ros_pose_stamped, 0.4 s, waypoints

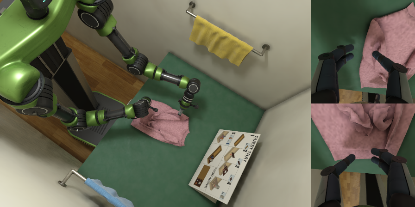R 406 68 865, 0 0 -100, 4 -100 0, 37, tips 0 -27 146, 12 27 147, -12 27 147. L 622 182 866, 0 0 -100, 0 -100 0, 44, tips 0 31 146, 12 -30 147, -12 -30 147. Base. Camera 537 -327 2170, -6 34 -94, 91 40 9
right_pose: {position: {x: 0.4065, y: 0.0683, z: 0.8654}, orientation: {x: 1.000, y: 0.022, z: -0.002, w: 0.001}}
right_gripper: {position: 0.0369}
right_thumb: {thumb_x: 0.0000, thumb_y: -0.0274, thumb_z: 0.1456}
right_index: {index_x: 0.0115, index_y: 0.0266, index_z: 0.1467}
right_middle: {middle_x: -0.0115, middle_y: 0.0266, middle_z: 0.1470}
left_pose: {position: {x: 0.6217, y: 0.1823, z: 0.8657}, orientation: {x: 1.000, y: -0.001, z: -0.001, w: 0.000}}
left_gripper: {position: 0.0437}
left_thumb: {thumb_x: 0.0000, thumb_y: 0.0309, thumb_z: 0.1455}
left_index: {index_x: 0.0115, index_y: -0.0296, index_z: 0.1470}
left_middle: {middle_x: -0.0115, middle_y: -0.0301, middle_z: 0.1467}
base: {forward: 0.0000, left: 0.0000, turn_left: 0.000}

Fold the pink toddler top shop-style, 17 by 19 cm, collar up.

right_pose: {position: {x: 0.4029, y: 0.1630, z: 0.8454}, orientation: {x: 0.999, y: 0.035, z: -0.001, w: 0.002}}
right_gripper: {position: 0.0370}
right_thumb: {thumb_x: 0.0000, thumb_y: -0.0267, thumb_z: 0.1456}
right_index: {index_x: 0.0115, index_y: 0.0259, index_z: 0.1466}
right_middle: {middle_x: -0.0115, middle_y: 0.0259, middle_z: 0.1469}
left_pose: {position: {x: 0.6360, y: 0.1633, z: 0.8595}, orientation: {x: 1.000, y: 0.003, z: -0.001, w: 0.005}}
left_gripper: {position: 0.0439}
left_index: {index_x: 0.0115, index_y: -0.0297, index_z: 0.1469}
left_middle: {middle_x: -0.0115, middle_y: -0.0302, middle_z: 0.1467}
